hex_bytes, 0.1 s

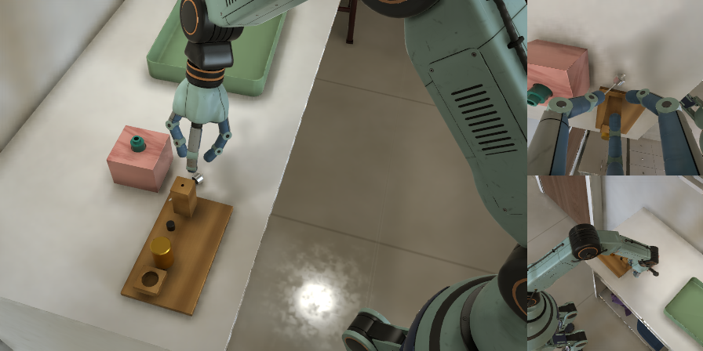R -88 657 532, -14 95 -28, 84 -4 -55, 35, tips 0 -25 146, 22 13 146, -22 13 147. Base. Camera 733, 4 80 60, 100 -5 0

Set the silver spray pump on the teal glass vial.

82180C85A7DE7E7868C18800800800800800800800800800800800800
